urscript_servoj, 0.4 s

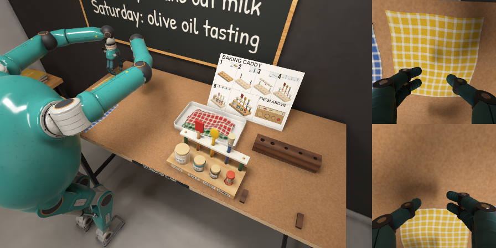R joints 108 35 -73 59 90 -91 -135, 617 -73 97, 0 0 -100, -100 -4 0, 44, tips 0 -31 146, 12 30 147, -12 30 147. L joints 107 43 -74 66 -88 90 48, 614 125 102, 0 0 -100, 100 3 0, 43, tips 0 31 146, 12 -29 147, -12 -30 147. Torso joints 419. Base. Camera -196 -829 828, 61 35 -71, 50 -87 0
servoj([1.8822, 0.6094, -1.2738, 1.0377, 1.5731, -1.5836, -2.3488]) # right
rq_move(166) # right
set_thumb([0.000, -0.031, 0.146]) # right
set_index([0.012, 0.030, 0.147]) # right
set_middle([-0.012, 0.030, 0.147]) # right
servoj([1.8619, 0.7567, -1.2891, 1.1580, -1.5377, 1.5712, 0.8327]) # left
rq_move(168) # left
set_thumb([0.000, 0.031, 0.146]) # left
set_index([0.012, -0.029, 0.147]) # left
set_middle([-0.012, -0.030, 0.147]) # left
set_torso([0.419])
set_base([0.000, 0.000, 0.0000])

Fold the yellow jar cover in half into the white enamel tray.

servoj([1.9018, 0.4551, -1.2719, 0.9033, 1.5473, -1.5727, -2.3301]) # right
servoj([1.8085, 0.8733, -1.2831, 1.2163, -1.5400, 1.5513, 0.7659]) # left
rq_move(167) # left
set_index([0.012, -0.030, 0.147]) # left
set_base([0.000, 0.000, -0.0001])
